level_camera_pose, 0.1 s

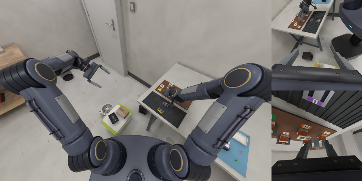R 275 617 480, 3 69 72, -100 -2 5, 47. L -222 456 456, 73 67 -13, -39 25 -88, 110. Camera 689, 0 79 62, 100 0 0
R569654370503569572400498505047 L444614364573567487461525412110

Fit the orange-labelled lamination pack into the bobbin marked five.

R571654371515564575402498521037 L445614364573567487461525412110
